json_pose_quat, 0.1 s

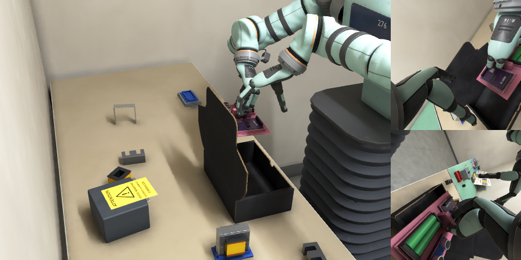R 425 -33 997, 34 -2 -94, 4 100 0, 7, tips 13 28 104, 18 47 105, 3 47 105. L 431 94 1065, -1 0 -100, -97 26 1, 81, tips 13 10 103, 18 -89 104, 3 -89 105. Base. Camera 843 881 1542, -26 -81 -52, -95 31 -1
{"right": {"position": [0.425, -0.033, 0.997], "rotation": [0.175, 0.020, 0.984, -0.005], "gripper": 0.007, "thumb": [0.013, 0.028, 0.104], "index": [0.018, 0.047, 0.105], "middle": [0.003, 0.047, 0.105]}, "left": {"position": [0.431, 0.094, 1.065], "rotation": [0.003, 0.610, -0.792, -0.001], "gripper": 0.081, "thumb": [0.013, 0.010, 0.103], "index": [0.018, -0.089, 0.104], "middle": [0.003, -0.089, 0.105]}, "base": [0.000, 0.000, 0.000]}

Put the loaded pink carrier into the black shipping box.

{"right": {"position": [0.433, 0.005, 0.961], "rotation": [0.174, 0.007, 0.985, -0.003], "gripper": 0.000, "thumb": [0.013, 0.045, 0.097], "index": [0.017, 0.036, 0.101], "middle": [0.004, 0.041, 0.102]}, "left": {"position": [0.430, 0.094, 1.065]}}
